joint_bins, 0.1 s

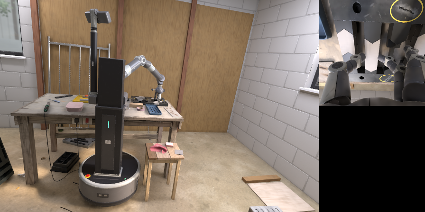R joints 32 55 -13 72 -5 64 -72, 586 -432 43, 0 -1 -100, 99 14 0, 32, tips 0 -30 175, 30 95 176, 0 26 178, -30 96 176. Torso joints 716. Base. Camera -1557 -324 600, 96 -6 -28, -3 -99 11

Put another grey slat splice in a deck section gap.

128 128 128 128 128 128 128 24 128 123 129 128 127 128 128 135 131 128 127 128 128 128 128 128
